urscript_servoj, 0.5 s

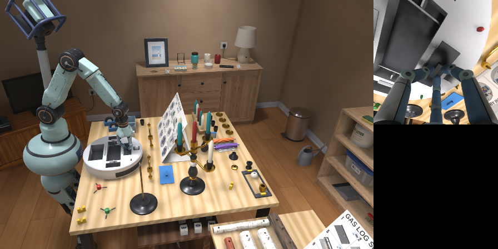R joints 20 22 119 3 32 -26, 405 -146 96, 5 -1 -100, 100 6 4, 17, tips 0 -12 147, 14 13 148, -14 11 148. Torso joints 319. Base. Camera 499 -1490 1080, 16 83 -53, 98 -18 2
servoj([0.3487, 0.3777, 2.0848, 0.0608, 0.5655, -0.4539])
rq_move(225)
set_thumb([0.000, -0.012, 0.147])
set_index([0.014, 0.013, 0.148])
set_middle([-0.014, 0.011, 0.148])
set_torso([0.319])
set_base([0.000, 0.000, 0.0000])

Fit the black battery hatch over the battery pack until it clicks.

servoj([0.3470, 0.3742, 2.0826, 0.0566, 0.5695, -0.4486])
rq_move(220)
set_thumb([0.000, -0.015, 0.147])
set_index([0.016, 0.014, 0.148])
set_middle([-0.016, 0.012, 0.148])
set_base([0.000, 0.000, -0.0001])
